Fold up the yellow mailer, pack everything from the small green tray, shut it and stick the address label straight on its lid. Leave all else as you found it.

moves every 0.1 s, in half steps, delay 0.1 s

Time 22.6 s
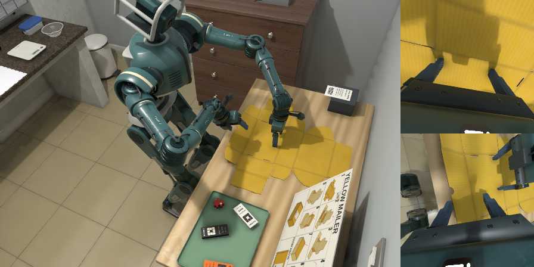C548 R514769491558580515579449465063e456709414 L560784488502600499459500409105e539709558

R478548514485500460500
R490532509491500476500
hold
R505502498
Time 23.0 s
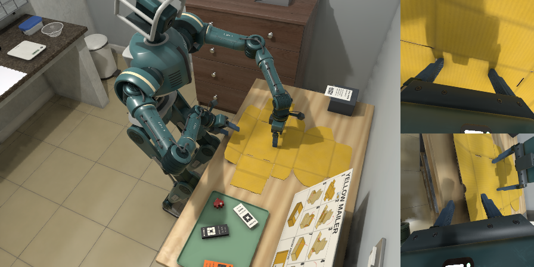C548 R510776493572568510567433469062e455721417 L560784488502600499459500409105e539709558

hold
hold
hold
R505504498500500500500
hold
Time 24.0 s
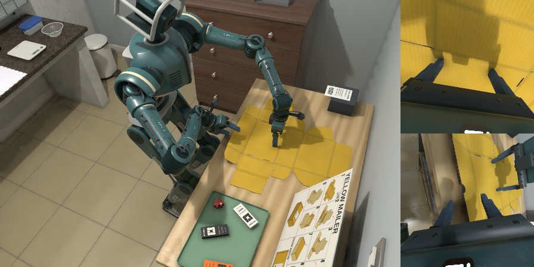C548 R514775492572568510567433469062e455718416 L560784488502600499459500409105e539709558

R553456460499500502495e497442483
R561458451501500503500e494438484
R568470445502500505496
R574490441502500505500
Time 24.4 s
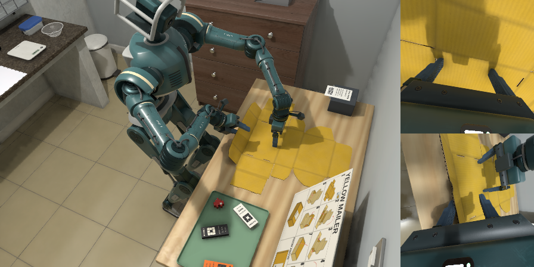C548 R525767484571570511569435468051e454707413 L560784488502600499459500409105e539709558

R575508446502500505497
R565524452500502504500
R553534464
R538538473499500502500
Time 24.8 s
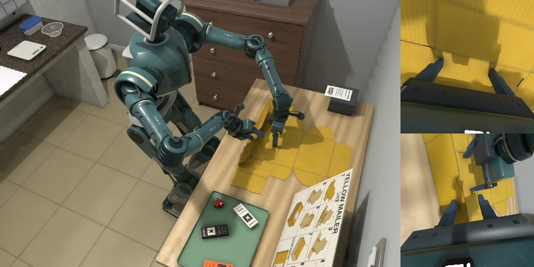C548 R538769474568572512571438467049e456705413 L560784488502600499459500409105e539709558

R532540477498500499497 L492536514
R534550473496502498500
R536556472
R534554473
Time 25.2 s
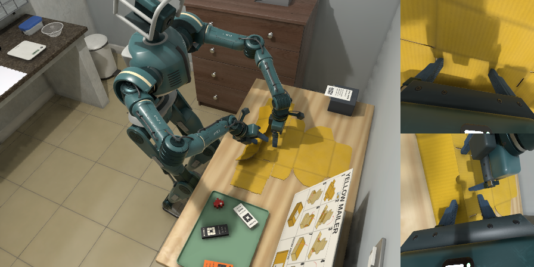C548 R540772473567573515573440467047e457705414 L560784488503600499460500408106e538709558

hold
R508506497502500501500 L508508497501500503500
hold
hold
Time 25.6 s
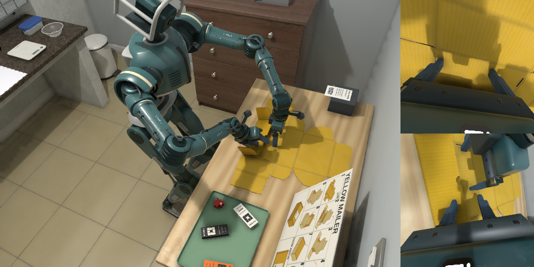C548 R541772473565574517575443466046e457704414 L561784488501600497462498407105e539709559

hold
R502506501496500498500
hold
R501506498498500499468 L498514504504504500500
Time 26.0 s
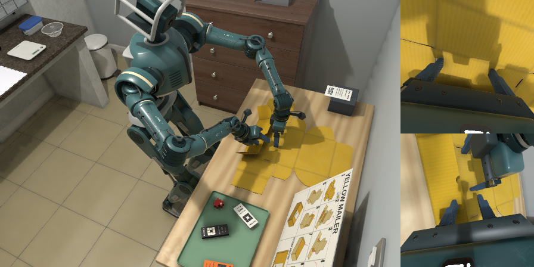C548 R541772473565574516574442467046e457705414 L561784488502600499462499408105e539709558

R502502496498502499500 L495524506512508499500
R501498494498502499481 L493528510513508499500
R504494491496502498500 L493530510511506500500
R501492492497502501513
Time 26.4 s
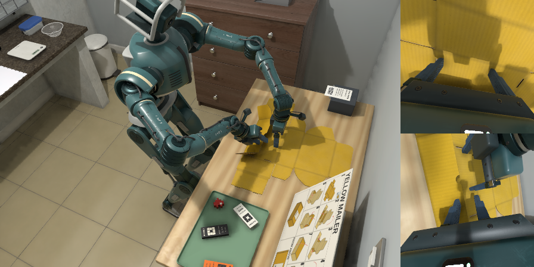C548 R541771473566574515574441466027e457704414 L561784488502600501459502409105e538709556

R497490492497502503500
R483484495499502508512 L491530511
R466474498504502515500 L491530511512504499500
R451468498504504521495
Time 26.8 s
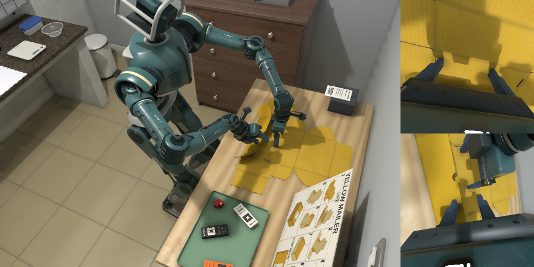C548 R539767472563576513575444466048e455699412 L561784488502600500459500409105e538709557

R440472502498506530500
R437482505494508534492e505450504
R437492505491508535500e511456509
R437498505487508534492e518466514
